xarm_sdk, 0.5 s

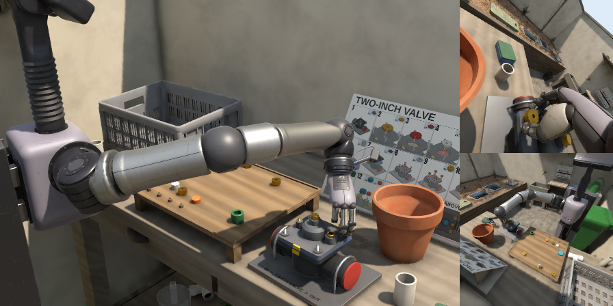R 535 -407 122, 0 0 -100, -58 -81 0, 23, tips 11 21 104, 21 56 105, 5 57 105, -8 34 52. Base. Camera -179 -1133 768, 46 78 -42, 85 -53 -4
arm.set_servo_cartesian([535.0, -407.1, 122.3, -179.9, 0.1, -35.7])
arm.set_gripper_position(245)
arm.move_thumb(11.3, 20.9, 104.2)
arm.move_index(20.5, 56.5, 105.3)
arm.move_middle(4.8, 57.0, 105.0)
arm.move_ring(-8.0, 34.0, 52.5)
base.move(0.0, 0.0, 0.0)

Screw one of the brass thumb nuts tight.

arm.set_servo_cartesian([532.7, -406.5, 122.5, -179.8, -0.3, 30.3])
arm.set_gripper_position(287)
arm.move_thumb(11.6, 18.7, 104.2)
arm.move_index(20.6, 58.2, 105.3)
arm.move_middle(4.9, 59.3, 104.6)
arm.move_ring(-8.1, 34.0, 54.5)
